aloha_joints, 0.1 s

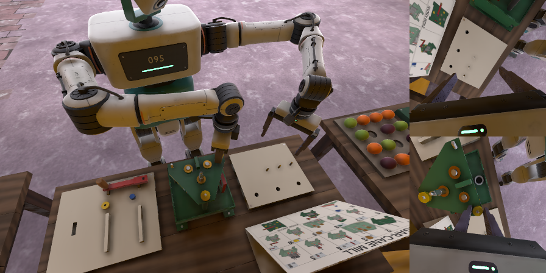R joints 99 -9 -94 74 -80 87 25, 405 124 204, 0 0 -100, -85 53 0, 36. L joints 112 70 -113 106 97 -86 -23, 426 371 189, 0 0 -100, -85 -53 0, 128. Torso joints 386. Base. Camera 688 -46 760, -54 22 -81, 35 94 2
[1.960, 1.213, -1.976, 1.853, 1.688, -1.499, -0.399, 1.00, 1.726, -0.164, -1.637, 1.295, -1.398, 1.526, 0.442, 0.28, 0.386, 0.000, 0.000, 0.000]

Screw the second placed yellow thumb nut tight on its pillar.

[1.960, 1.213, -1.976, 1.853, 1.688, -1.499, -0.399, 1.00, 1.711, -0.163, -1.618, 1.296, -1.419, 1.542, 0.000, 0.28, 0.386, 0.000, 0.000, 0.000]
